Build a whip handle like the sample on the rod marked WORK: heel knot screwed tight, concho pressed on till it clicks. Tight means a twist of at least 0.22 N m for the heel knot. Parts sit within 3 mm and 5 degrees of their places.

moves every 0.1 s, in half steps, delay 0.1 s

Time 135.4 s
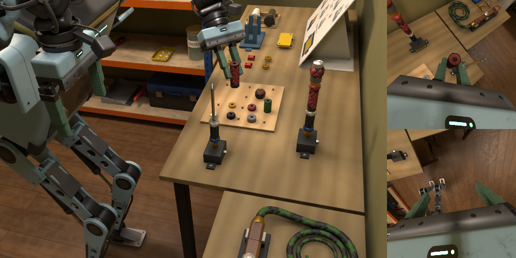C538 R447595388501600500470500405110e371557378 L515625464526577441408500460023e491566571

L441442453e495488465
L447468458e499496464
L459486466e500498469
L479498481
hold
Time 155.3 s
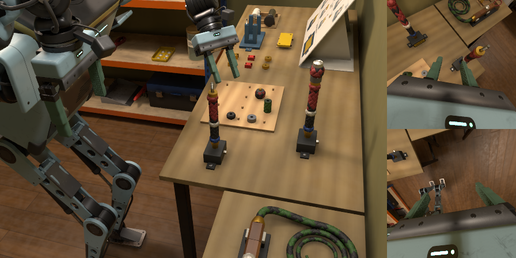C538 R447596388501600500470500405110e371557378 L517638473525577441408500460044e496580581

L548578543e507544531
L543584540
L540586537
L541586534
L537586532e505544509
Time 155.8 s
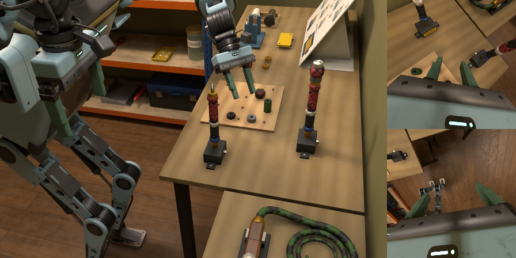C538 R447596388501600500470500405110e371557378 L529661484525577441408500460044e498594587

L531580529
L520564518
L509546508
L503524503
L500508500
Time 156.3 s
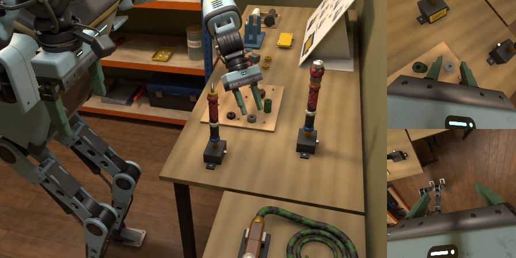C538 R447596388501600500470500405110e371557378 L533676488525577441408500460044e499601588

hold
hold
hold
L500512500
L500524500
L500528500
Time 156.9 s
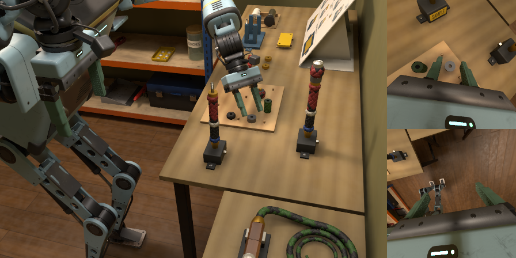C538 R447596388501600500470500405110e371557378 L533678488525577441408500460044e499604587

L500520500e502506493
L500512500
hold
hold
hold
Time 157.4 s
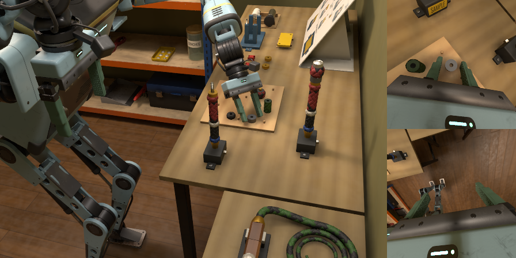C538 R447596388501600500470500405110e371557378 L533681488525577441408500460044e499605587

L500500500500500500460
L500500500500500500460
L500500500500500500461
hold
hold
